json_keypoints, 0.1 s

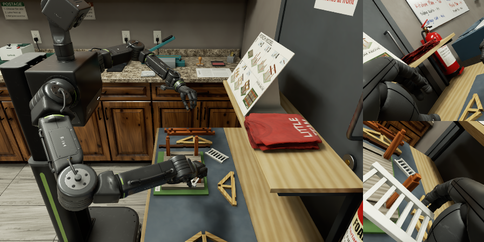R 535 -206 150, 9 18 -98, 54 81 20, 56, tips 14 7 104, 18 76 105, 3 75 105, -8 34 56, -18 33 50. L 525 148 279, 24 -54 -81, -56 60 -57, 27, tips 12 -20 105, 20 -59 106, 5 -59 105, -8 -34 55, -18 -33 50. Base. Camera 481 -918 812, 0 87 -50, 100 0 0
{"right": {"points": [524.1, -228.0, 267.8, 514.9, -236.9, 142.6, 556.0, -175.3, 158.1], "thumb": [13.8, 7.2, 104.2], "index": [18.0, 75.7, 104.8], "middle": [3.0, 75.3, 105.4], "ring": [-8.0, 33.6, 55.8], "little": [-18.1, 32.7, 49.8]}, "left": {"points": [496.6, 213.1, 375.5, 512.2, 162.4, 265.4, 538.5, 134.2, 292.1], "thumb": [12.4, -19.7, 104.6], "index": [20.3, -59.2, 105.7], "middle": [5.0, -59.2, 105.4], "ring": [-8.3, -33.7, 55.2], "little": [-18.1, -32.8, 50.1]}, "base": [0.0, 0.0, 0.000]}

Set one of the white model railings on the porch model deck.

{"right": {"points": [515.9, -208.4, 285.9, 519.6, -193.0, 163.2, 546.7, -143.1, 185.4], "thumb": [13.4, 18.9, 103.6], "index": [17.9, 72.6, 105.1], "middle": [3.3, 69.0, 104.9], "ring": [-8.1, 33.6, 55.2], "little": [-17.7, 33.3, 50.4]}, "left": {"points": [496.5, 142.7, 395.5, 529.2, 101.8, 284.9, 551.5, 70.8, 313.2], "thumb": [12.5, -19.1, 104.6], "index": [20.4, -59.4, 105.8], "middle": [5.0, -60.1, 106.0], "ring": [-8.3, -33.7, 55.3], "little": [-17.9, -32.8, 50.2]}}
